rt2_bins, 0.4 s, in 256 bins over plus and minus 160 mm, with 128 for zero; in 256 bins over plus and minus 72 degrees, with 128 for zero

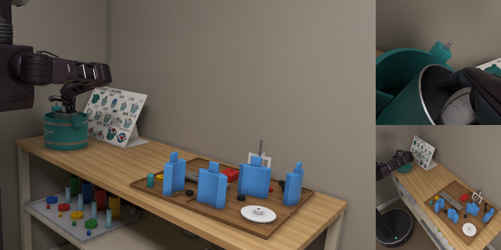R 487 218 139, 9 12 -99, 61 78 15, 77, tips 12 -2 105, 20 87 105, 5 87 106, -8 34 55, -18 33 50. Base. Camera -671 -1212 547, 83 51 -22, 54 -84 7

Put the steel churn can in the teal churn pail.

0 128 127 124 129 128 128 0 128 128 128 128 128 128 128 128 128 128 128 128 128 128 128 128 128 128
